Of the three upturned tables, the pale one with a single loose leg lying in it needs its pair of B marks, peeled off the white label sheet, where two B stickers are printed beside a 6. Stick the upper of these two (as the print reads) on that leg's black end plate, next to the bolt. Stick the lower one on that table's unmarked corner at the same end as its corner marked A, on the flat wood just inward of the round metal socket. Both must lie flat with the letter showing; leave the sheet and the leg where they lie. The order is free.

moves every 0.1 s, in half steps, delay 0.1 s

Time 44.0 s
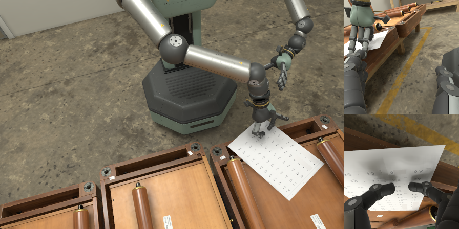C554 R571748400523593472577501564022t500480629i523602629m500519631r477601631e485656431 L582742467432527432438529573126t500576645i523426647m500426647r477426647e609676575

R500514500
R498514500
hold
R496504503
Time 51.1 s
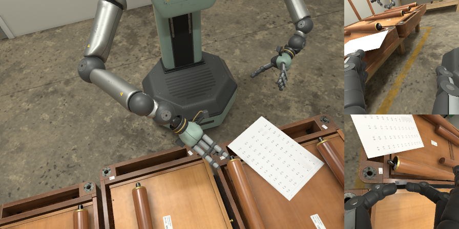C554 R510720368569569476521450416014t500483629i523594636m500514631r477597634e405674434 L582742467432527432438529573126t500576645i523426647m500426647r477426647e609677575

R439496487512532486500
R440498489512532486500
R438498489512534486500
R438498489512534486500e455500537
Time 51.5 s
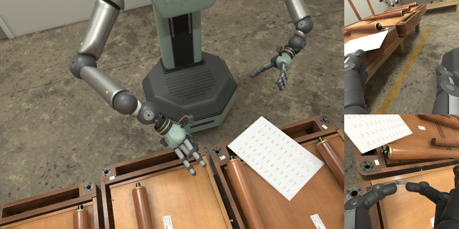C554 R496719364568564465494457410014t500483629i523594636m500514631r477597634e394676442 L582741466432527432438529573126t500576645i523426647m500426647r477426647e609677575

R438500489510532486500e457498537
R438502489510532484500e459500538
R436504489510534484500
R438502491508534485500
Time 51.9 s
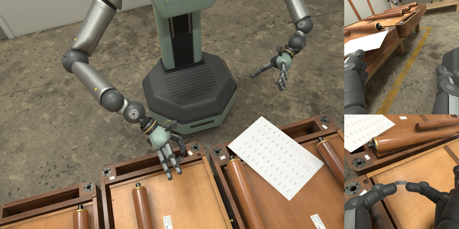C554 R482720362565560454468467411014t500483629i523594636m500514631r477597634e385676450 L582742466432527432438529573126t500576645i523426647m500426647r477426647e609676575

R438504491506534487500
R438506493506534487500
R438508493506536485500
R442508492504536483500
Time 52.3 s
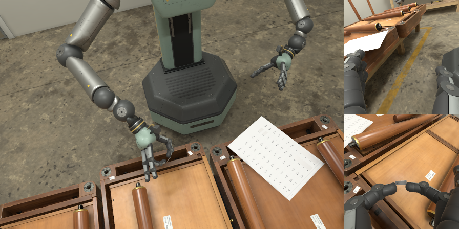C554 R469721359557557441443476421014t500483629i523594636m500514631r477597634e378676459 L582741467432527432438529573126t500576645i523426647m500426647r477426647e609676575

R440510493502536484500
R443512496500534486500
R445516498500534486500
R447516498498534484500e489510536
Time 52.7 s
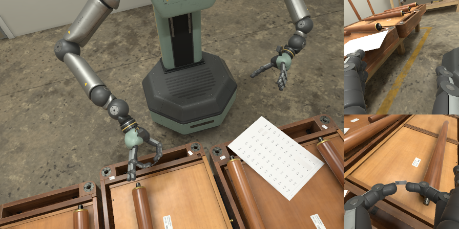C554 R456724358546552428422485439014t500483629i523594636m500514631r477597634e374677468 L582741467432527432438529573126t500576645i523426647m500426647r477426647e609676575

R451520497495534482500e495516537
R455522499493532483500t500501500m500497498
R460526502493532481500
R464528503491530481500
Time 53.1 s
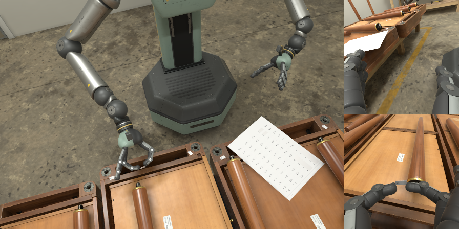C554 R446729357534543416409494460014t500483629i523594636m500514630r477597634e374682476 L582741466432527432438529573126t500576645i523426647m500426647r477426647e609676575

R470528504492526485500
R479528507492518489500
R489526506495510495500
R493524507498504498500
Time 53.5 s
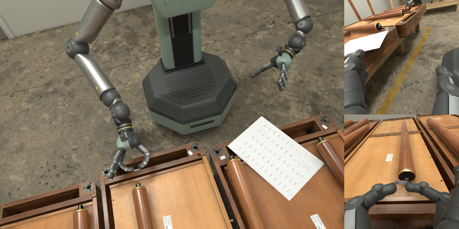C554 R441735358525537410404501473014t500482629i523594636m500514630r477597634e379688482 L582741466432527432438529573126t500576645i523426647m500426647r477426647e609677575

R497512505
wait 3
R500498500
R502498500
hold
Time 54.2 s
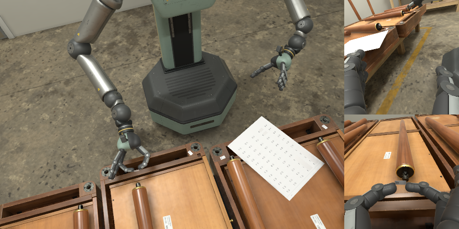C554 R440737358525536410404501474014t500482629i523594636m500514630r477597634e379689483 L582741466432527432438529573126t500576645i523426647m500426647r477426647e609677575

hold
hold
R499500492
R499504480
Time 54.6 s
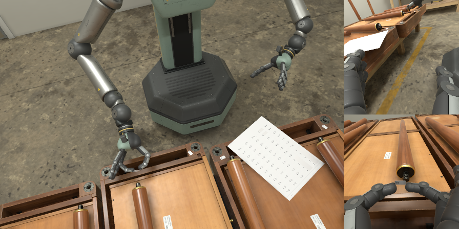C554 R441737358525536410404501474014t500482629i523594636m500514630r477597634e380689482 L582741467432527432438529573126t500576645i523426647m500426647r477426647e609677575

R502508469
R501510464500502500500
R502510461t500502499m500498500e524512470
R505510463500502500500e524510470
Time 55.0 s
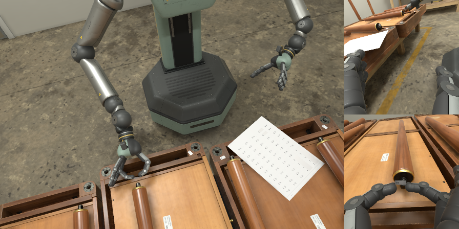C554 R441739350524536410403501475014t500482629i523594636m500514630r477597634e384692477 L582741466432527432438529573126t500576645i523426647m500426647r477426647e609677575

R504508473500502500500e519508479
R502504486500502500500
R502502490
R502502490
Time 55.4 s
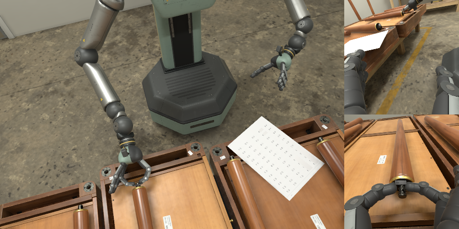C554 R441741346523536410403501476014t500483629i523594636m500514631r477597634e387693474 L582741466432527432438529573126t500576645i523426647m500426647r477426647e609677575

R502502488
R502500490
hold
hold
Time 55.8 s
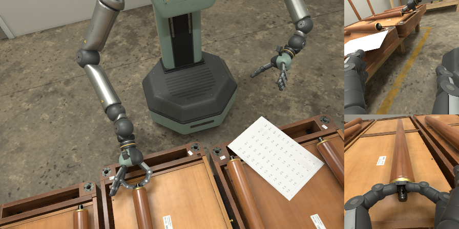C554 R442741343523536410403501476014t500483629i523594636m500514631r477597634e389694473 L582741467432527432438529573126t500576645i523426647m500426647r477426647e609677575

hold
R498502500t500502499m500497498
Ri500499501m500496498
R498502500506500501500r500499500
R500500498512500502500i500498502
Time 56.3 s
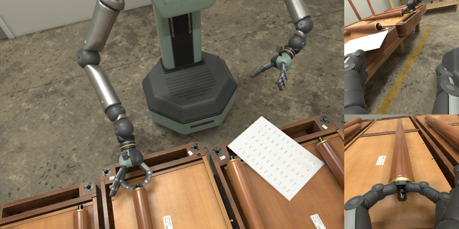C554 R442742343523537410403501476014t500483629i523593636m500514631r477597634e389694472 L582741466432527432438529573126t500576645i523426647m500426647r477426647e609677575

R500498498510500502500
hold
hold
R498498498510500502500
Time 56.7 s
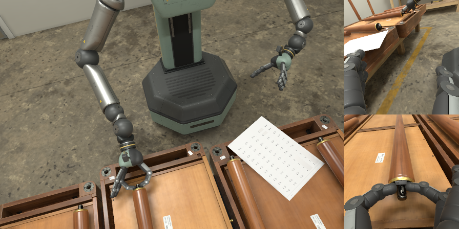C554 R442742343522542412403501476014t500483629i523592638m500514631r477592638e388693471 L582741466432527432438529573126t500576645i523426647m500426647r477426647e609677575

R499498496517500506500
R499496496512500502500
hold
hold
